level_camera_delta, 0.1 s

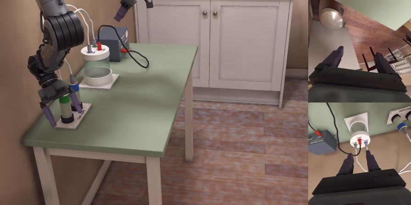R -179 566 1846, -56 82 14, -25 0 -97, 39. L -343 749 1295, 41 78 -47, 91 -39 14, 94. Base. Camera 1678, -2 48 88, 100 5 0

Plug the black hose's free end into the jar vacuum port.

done
